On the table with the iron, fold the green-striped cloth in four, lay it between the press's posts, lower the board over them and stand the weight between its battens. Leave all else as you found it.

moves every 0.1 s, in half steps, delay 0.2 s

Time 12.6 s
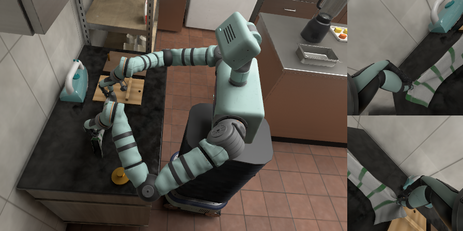C552 R450699427498600500400498504000t515531605i519542605m503537604e518680485 L448699371497600500600503496000t513469605i518458605m505462605e510685310

R574560497500500512500e542550528 L572560497500500512500
R568558499500500512500 L567558497501500513500
R565554498501500513500 L564556499500500514500
R563552498501500513500 L562552500499500513500
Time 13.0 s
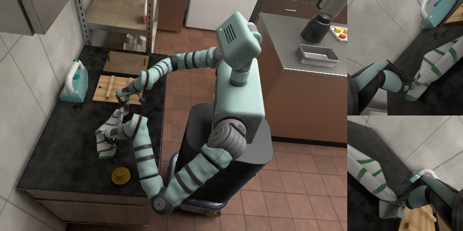C552 R466713426488599500401488504000t515531605i519542605m503537604e528691491 L464712370487599501599513496000t513469605i518458605m505462605e523695303

R557548499500500512500 L557548499500500512500
R545538500499500510500 L545538500499500510500
R532526498500500507500 L533526500500500507500
R516512499 L517512501
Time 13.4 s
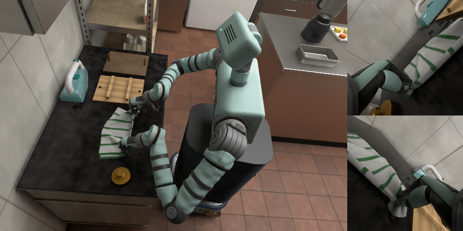C552 R479724426478598501402478504000t515532605i519542605m503537604e537700494 L476724370477597501597523496000t513469605i518458605m505462605e534702299

L504502500
hold
hold
hold
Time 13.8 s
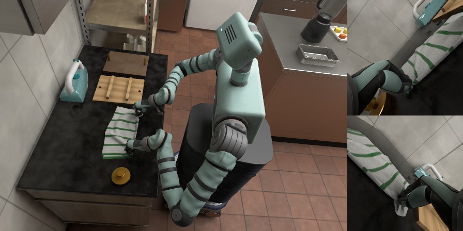C552 R481727426476597501403476504000t514532605i519542605m503537604e539701495 L479727370475597501597525496000t513469605i518458605m505462605e536702299

hold
hold
R500498500
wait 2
Rt500521492 Lt502479491i498514493m499505497
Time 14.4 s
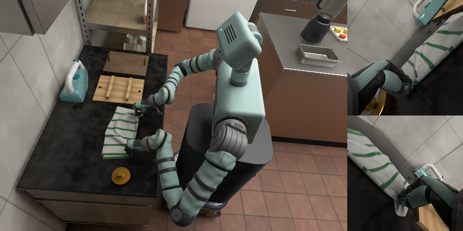C552 R481727426476597501403476504000t514532605i519542605m503537604e539701495 L479727370475597501597525496000t513469605i518458605m505462605e536702299

R501494502t500513495i498494497m501502500 L503496501t501487495i499506497m499498499
Rt499496499i500511502m500516502 Lt500503498i500490500m499484501
R502492499t498485499i500519501m500522501 L501492502t500515499i500481501m499476502e493494500
R502482499t499483499i500522499m500523500 L501482502t500518500i499480500m501481501e490494499
R502470499501496502500i499515498e488486503 L501470502500502500500i499485500m501486500e488492500
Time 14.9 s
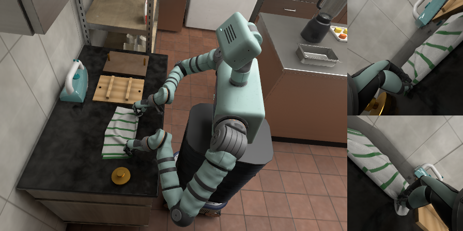C552 R481726426476597501403476504001t514531605i518544606m503544605e539701495 L479726370475597501597525496001t513468604i518454605m503454605e536703299

R499464491502482499500t500493500i499508498e477472512 L492464510497516499500t500507500
R498464482504470495500t500498500e471460518 L482462521496532498500i500498500
R495476477506458494500i500501500 L477474527494542494500m500499500
R493488471506450494500 L472486530493548493500
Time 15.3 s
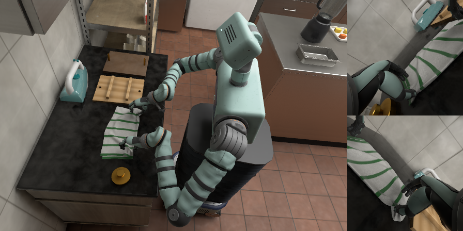C552 R481720423477597500403477491036t513515604i518563605m503563605e534696496 L477720373477597502596524484036t513485604i517436606m504436605e530697297

R495492470505448492500 L471492533494552494500
R495492470505448492500 L471494533496554493500
R495494470505448492500 L471492533496552493500
R495494470505448492500 L471492533494552494500
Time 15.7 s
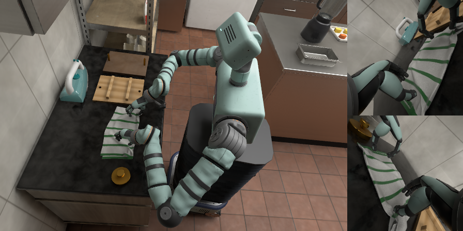C552 R479718416483599497413484454036t513515604i518564605m503563605e529685500 L471718380483598504584517448036t513485604i517436606m504436605e522686295

R495494470505448492500 L471494533494552494500
R495494470505448492500 L471492533495552492500
R494492468505448492500 L471492533495552492500
R494494468505448492500 L471492536494552494500
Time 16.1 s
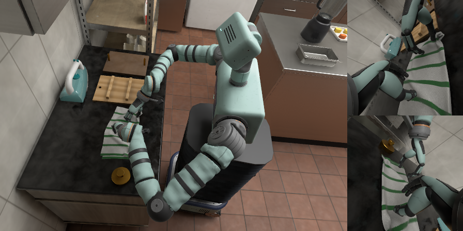C552 R478717409490599496437491423036t513515604i518564605m503563605e523676498 L464717387490599504557509419036t513485604i517436606m504436605e513677299

R495494470505448492500 L471492536494552494500
R493492471504448495500 L471492533494552494500
R495492470504452495500 L475492531494548494500
R497494473504460495500 L480494527495540496500
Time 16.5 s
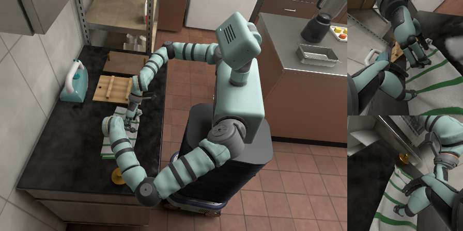C552 R476717403496600498467497406036t513515604i518564605m503563605e518671493 L458717393496600502526503403036t513485604i517436606m504436605e505673307

R500494481502470496500 L487494520498528497500
R501494490501482497500 L494494513499518498500
R502496496500492500500
L501496502498502501500
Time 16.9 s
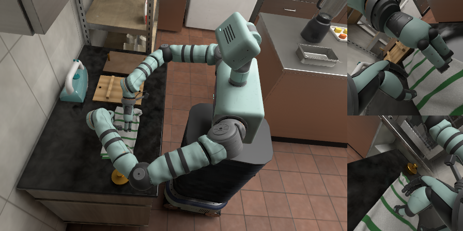C552 R475716398501600499495499400036t513515604i518564605m503563605e513669483 L453716399500600500497500400036t513485604i517436606m504436605e498672320

hold
hold
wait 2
R504508502500502500500 L505508504
R508522505 L508522505500502500500
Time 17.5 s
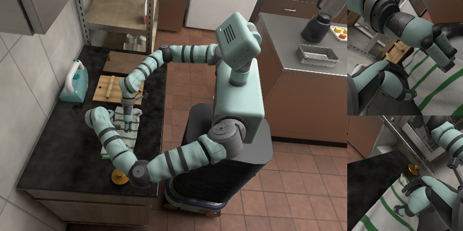C552 R475716398500600499496499400036t513515604i518564605m503563605e513670483 L453716399500600500496500400036t513485604i517436606m504436605e498672321

R509538503503504501500 L509538506500504500500
R509548503 L507546507500504500500
R507540503500502500500 L505540504
R504526502 L504526502
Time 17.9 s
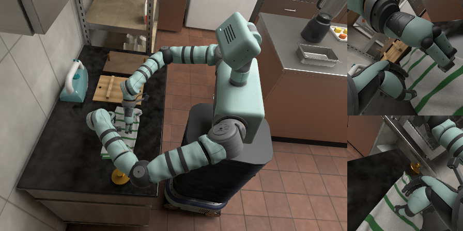C552 R476723398500600501494501400036t513515604i518564605m503563605e515674483 L454723400500600500494500400036t513485604i517436606m504436605e499677323

R503510501 L503512501
hold
hold
Rm501501501 Lt500499500i501500499
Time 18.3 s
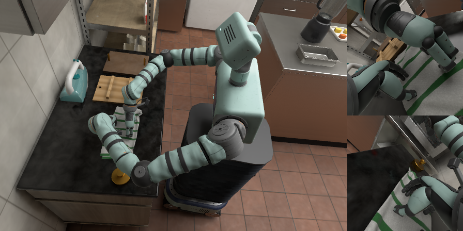C552 R477728399500600500493500400036t513515604i518563605m503563605e515676483 L454728400500600500494500400036t513485604i517436606m504436605e500679324

R501502502t500503501i500498501m501498501 L503502501500502500500t500497500i501504499m500502500
Rt500505500i500496500m500496500 Lt500495500i500505500m500505500
R501504502i500495500m500495500 L502502499
Rt500506500i500494500m500495500 Li500504500m500504500
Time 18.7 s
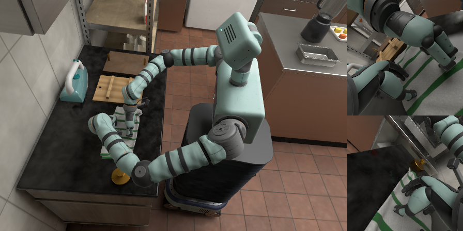C552 R477728399500600500493500400033t512516605i518562606m504562605e515676482 L455728400500600500493500400033t513484604i518439605m504438605e500679324

Rm500496500 Lt500496500i500505500m500504500
Rt500504500i500495500m500496500 Lt500496500i500505500m500504500
Rt500505500i500494500m500495500 Li500505500m500504500
Rt500505500i500494500 Lt500496500i500505500m500504500
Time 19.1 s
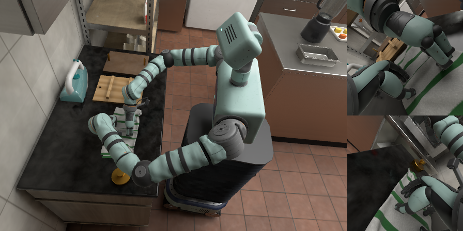C552 R477728398500600500493500400023t512521605i518557605m503556605e515676482 L454728400500600500493500400024t513481604i518444605m504444605e500679324

Rt500505500i500495500m500495500 Lt500496500i500505500m500504500
Rt500506500i500494500m500495500 Lt500495500i500505500m500504501
Rt500506500i500494500m500495500 Lt500495500i500505500m500504501
Rt500506500i500494500m500495500 Lt500495500i500506500m500504500
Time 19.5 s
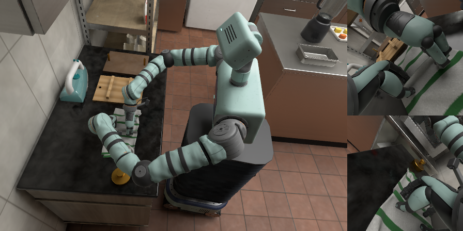C552 R477728399500600500493500400013t512525605i518551606m503551605e515676482 L454728400500600500493500400016t513478605i518449605m504448605e500679324

Rt500507500i500494500m500495500 Lt500495500i500506500m500505500
Rt501508499i500493499m500495500 Lt500495500i500506500m500505500
Rt501503499i500497499m500494500 L502504499t500494500i500507499m500505500
Rm500494500 Lt500495500i500507498m500505500
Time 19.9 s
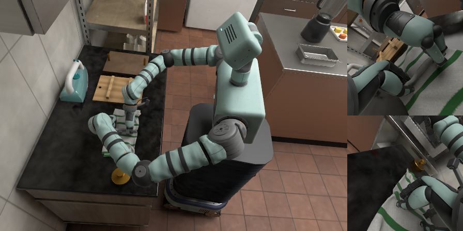C552 R477728399500600500493500400003t512530606i518545606m503546606e515676482 L454728400500600500493500400007t513474605i518455606m504453605e500679324

Rm500494499 Lt500498499m500506500
Rt502512497i499493498m500498498 Li499503499m500506499
Rt504528488i498483492m501494495 Lt500485496i499508497m500504498
Rt506540477i497475486m501489492 Lt502469488i497517492m500507495
